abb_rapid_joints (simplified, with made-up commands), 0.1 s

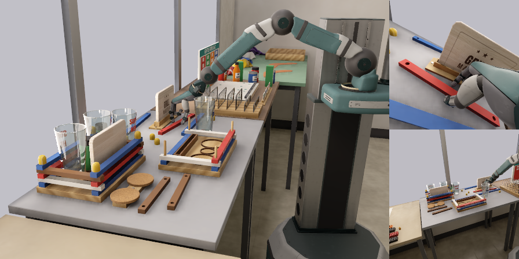R joints 98 59 75 7 22, -11 -716 819, 21 -10 -97, -43 -90 0, 17, tips 15 25 124, 15 69 126, 6 44 74. Torso joints 608. Base. Camera 1562 -618 1312, -95 -2 -32, -2 100 1
MoveAbsJ [97.8,58.7,75.1,7.0,22.1], v10, fine, tool0;
g_MoveTo 17.0;
Set_thumb [15.1,24.5,124.4];
Set_index [15.4,69.5,125.8];
Set_middle [6.3,43.6,74.0];
Set_torso [607.7];
Set_base [0.0,0.0,0.0];

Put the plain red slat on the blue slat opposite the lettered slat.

MoveAbsJ [97.9,59.1,75.0,6.6,22.0], v50, fine, tool0;
g_MoveTo 9.3;
Set_thumb [15.0,28.7,124.4];
Set_index [15.4,62.5,125.8];
Set_middle [6.2,43.7,74.2];
